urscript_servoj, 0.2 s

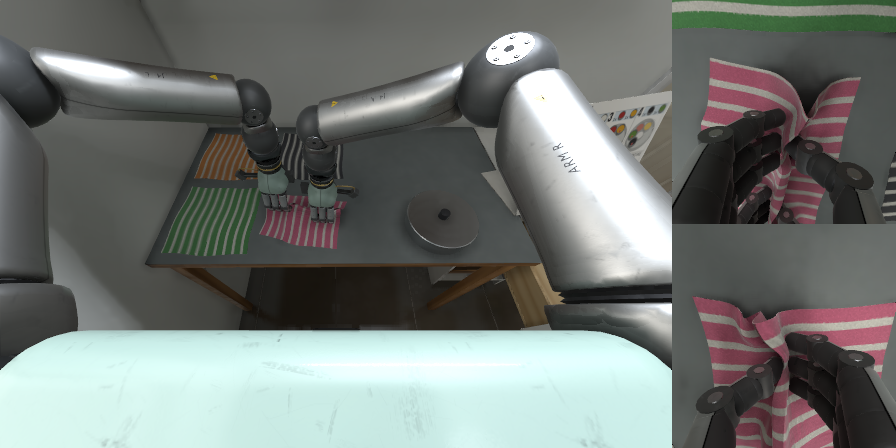R joints 101 0 -118 85 -63 14 0, 514 36 804, -1 0 -100, -100 8 1, 0, tips 0 -7 144, 23 10 147, 0 10 146, -23 10 147. L joints 106 29 -120 99 -67 11 -26, 533 162 835, -2 0 -100, 99 -10 -2, 0, tips 0 9 144, 23 -8 147, 0 -9 146, -23 -8 147. Torso joints 663. Base. Head 0 58. Camera 125 1 1375, 53 0 -85, 0 -100 0
servoj([1.7661, -0.0020, -2.0573, 1.4793, -1.1046, 0.2466, 0.0028]) # right
rq_move(255) # right
set_thumb([0.000, -0.007, 0.144]) # right
set_index([0.023, 0.010, 0.147]) # right
set_middle([0.000, 0.010, 0.146]) # right
set_ring([-0.023, 0.010, 0.147]) # right
servoj([1.8532, 0.4983, -2.0874, 1.7351, -1.1652, 0.1942, -0.4602]) # left
rq_move(255) # left
set_thumb([0.000, 0.009, 0.144]) # left
set_index([0.023, -0.008, 0.147]) # left
set_middle([0.000, -0.009, 0.146]) # left
set_ring([-0.023, -0.008, 0.147]) # left
set_torso([0.663])
set_base([0.000, 0.000, 0.0000])
set_head([0.0002, 1.0120])

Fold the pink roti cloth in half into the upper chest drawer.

servoj([1.7873, 0.0010, -2.0563, 1.4977, -1.1044, 0.2538, 0.0148]) # right
set_thumb([0.000, -0.001, 0.142]) # right
set_middle([0.000, 0.003, 0.143]) # right
set_thumb([0.000, 0.006, 0.144]) # left
set_middle([0.000, -0.002, 0.143]) # left
set_base([0.000, 0.000, 0.0002])
set_head([0.0020, 1.0116])
